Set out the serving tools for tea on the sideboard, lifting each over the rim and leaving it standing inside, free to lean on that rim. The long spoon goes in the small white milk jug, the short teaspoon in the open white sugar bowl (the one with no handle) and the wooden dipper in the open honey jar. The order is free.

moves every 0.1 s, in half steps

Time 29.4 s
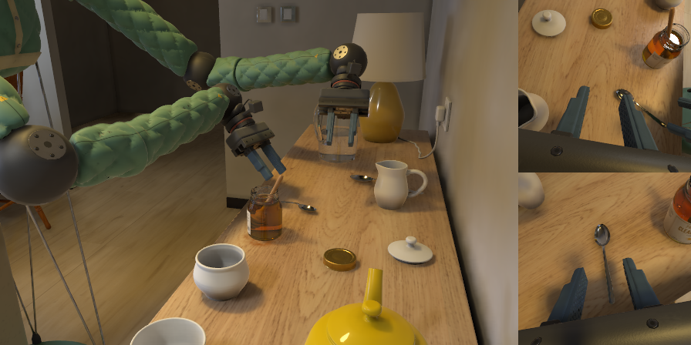C520 R509587484557570457440499420043e415548398 L543566480484574435403500524035e450537591

R500518502
R498504500500502500500
hold
R498496500
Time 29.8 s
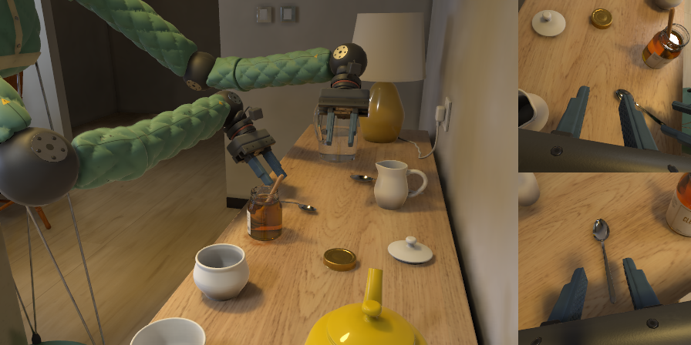C520 R509589485556570455438499421043e415549400 L543566480484574435403500524035e450537591

hold
hold
R508520492500500500492
R517542485500500500484
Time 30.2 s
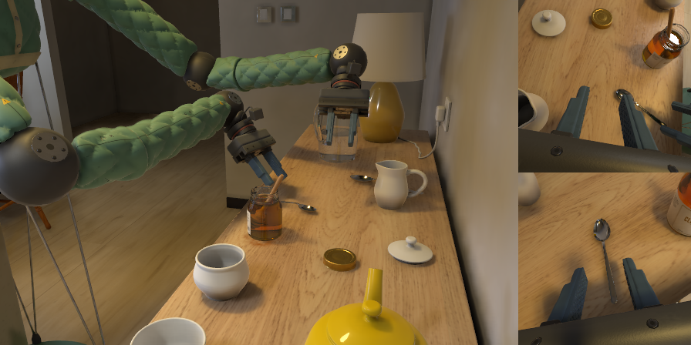C520 R510590485556570456438500421043e415549400 L543566480484574435403500524035e450537591

R519548483e501502512
R513536487e505500510
R508524492502500498500e505500510
R504516494
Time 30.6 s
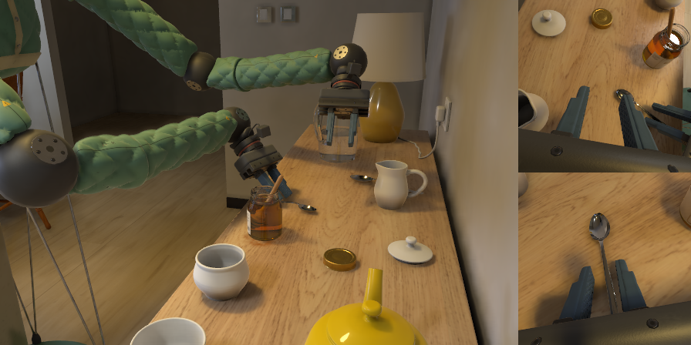C520 R514600482556570455438500422027e414550401 L543566480483574435403500524035e450537591

hold
R498500498500500500500
hold
R498496498500500500474
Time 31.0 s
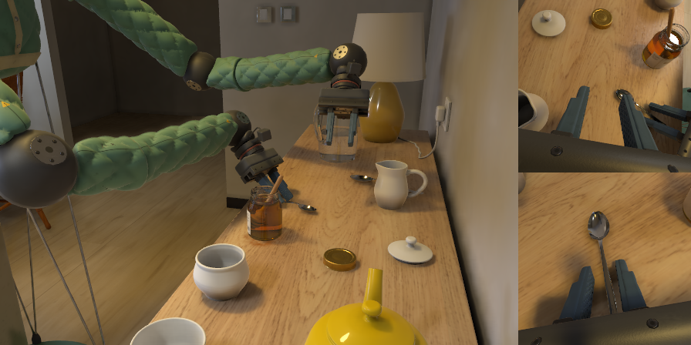C520 R514601482556570456438500422027e414550401 L543566480484574435403500524035e450537591

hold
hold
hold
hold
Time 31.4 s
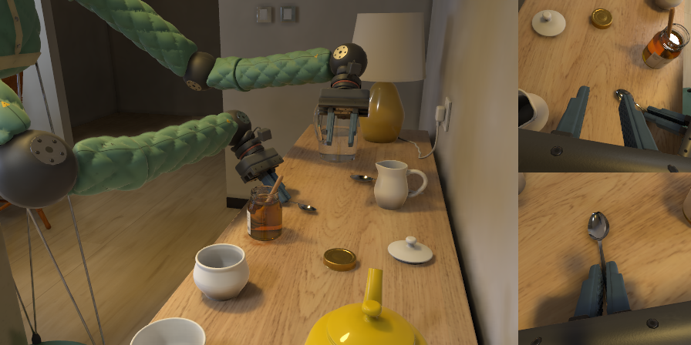C520 R514601482556570456438500422006e414550401 L543566480484574435403500524035e451537591

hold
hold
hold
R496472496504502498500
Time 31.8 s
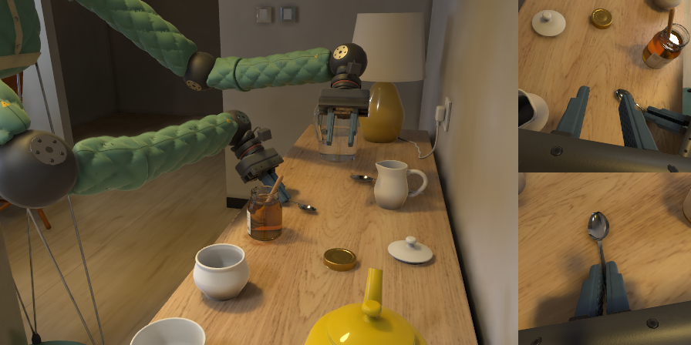C520 R514601482556570456438500422006e414550401 L543566480484574435403500524035e451537591

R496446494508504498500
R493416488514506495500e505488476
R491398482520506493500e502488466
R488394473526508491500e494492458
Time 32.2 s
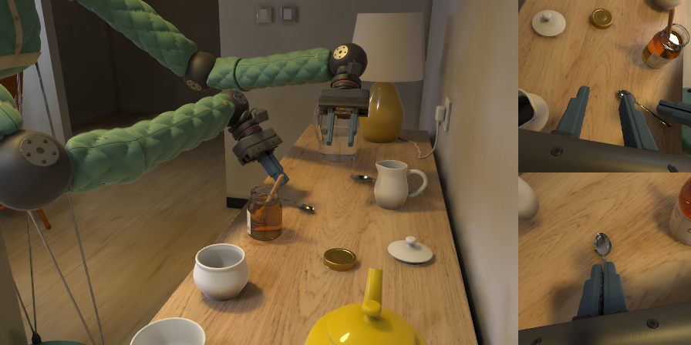C520 R513586480557572460436509424000e414549395 L543566480484574435403500524035e450537591

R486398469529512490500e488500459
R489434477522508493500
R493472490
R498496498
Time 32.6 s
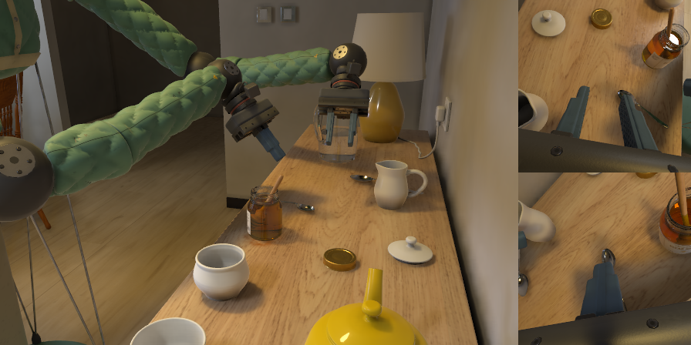C520 R511572475559574468433523430000e411549388 L543566480484574435403500524035e450537591

R498498500500500500500
R498498498500500500515
R494502502496498500500 L496496498
R491510513490496503529
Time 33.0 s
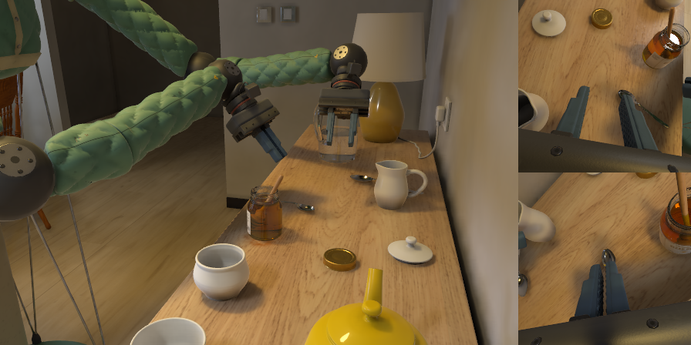C520 R511573476559574468433522429015e411549388 L543566480483574435403500524035e451537591

R485526527484494505500
R482542539478492507515
R484552541476492507500e521498549
R490554531478492507500e518496543
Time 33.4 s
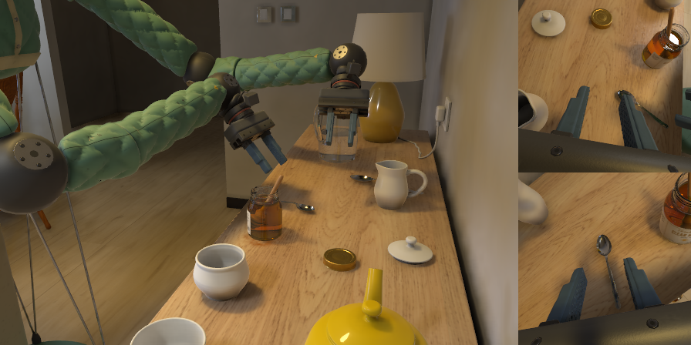C520 R509581482557572461436509424044e414549395 L543566480484574435403500524035e450537591

R497548518484494505500e514496533
R500534506490496503500
R500518500494498502500
R498506498
